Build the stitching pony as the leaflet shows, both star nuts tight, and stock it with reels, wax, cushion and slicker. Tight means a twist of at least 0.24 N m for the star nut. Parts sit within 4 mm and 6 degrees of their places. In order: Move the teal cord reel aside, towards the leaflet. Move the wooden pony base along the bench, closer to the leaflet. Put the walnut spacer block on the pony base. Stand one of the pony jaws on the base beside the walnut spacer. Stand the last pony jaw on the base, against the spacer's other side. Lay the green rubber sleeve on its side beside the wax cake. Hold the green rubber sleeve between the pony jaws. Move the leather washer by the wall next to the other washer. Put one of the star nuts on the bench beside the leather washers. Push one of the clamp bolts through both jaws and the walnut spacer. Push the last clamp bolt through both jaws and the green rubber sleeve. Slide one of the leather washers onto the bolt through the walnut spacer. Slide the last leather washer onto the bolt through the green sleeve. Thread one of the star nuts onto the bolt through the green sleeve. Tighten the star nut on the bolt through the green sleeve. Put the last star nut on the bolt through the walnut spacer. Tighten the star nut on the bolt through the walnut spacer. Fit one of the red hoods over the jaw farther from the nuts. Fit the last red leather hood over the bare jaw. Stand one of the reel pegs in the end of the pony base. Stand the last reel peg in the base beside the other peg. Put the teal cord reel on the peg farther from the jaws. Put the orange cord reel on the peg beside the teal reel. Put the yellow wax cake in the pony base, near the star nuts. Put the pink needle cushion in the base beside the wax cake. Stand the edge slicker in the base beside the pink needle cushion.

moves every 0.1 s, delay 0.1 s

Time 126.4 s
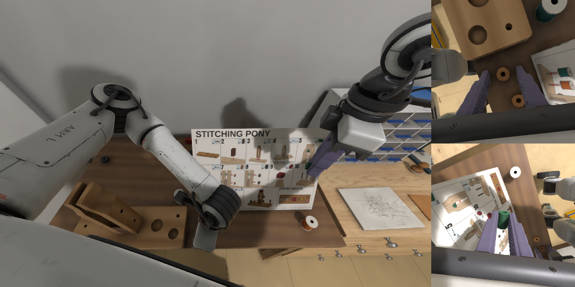C546 R564582304500600501452501412019e619511253 L489641283475597505520500598050e449547320 E515547

L498478504500499499500
L488466513500496497500
L477461522500494495500
L467463528500494494500e431468491
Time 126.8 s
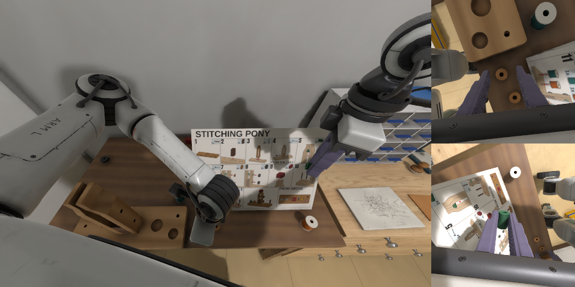C546 R564582304500600501452500412019e619511253 L487631286477597505518499598050e443541321 E515547

L460469532500494494500e421472481
L454478534499495496500
L450487535500496498500
L448494534500497499500
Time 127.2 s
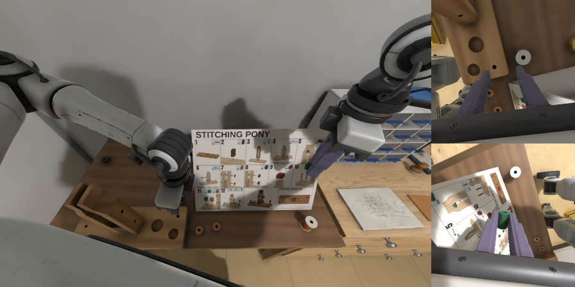C546 R564582304500600501452501412019e619511254 L470618299486599503509499600050e409530313 E515547

L447498534500498499500
L446500534
L446500535501499500500
L446501535501499500500
